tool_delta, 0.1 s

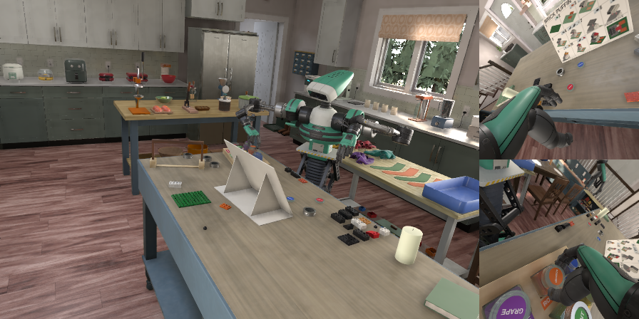R 141 669 2105, 0 100 0, 75 0 -66, 46, tips 15 16 124, 24 77 126, 6 76 125, -10 43 56, -22 42 51. L 595 577 1716, 0 100 1, 54 -1 84, 65, tips 15 -7 124, 24 -86 126, 6 -87 125, -10 -41 66, -21 -39 60. Base. Camera 770, 3 34 94, 100 -8 0

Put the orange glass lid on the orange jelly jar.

R500500500500500500504t500498500i500503500m500503500r500500500l500500500 L500500500500500500501t500500499i500500500m500500500l500500499 B500500500
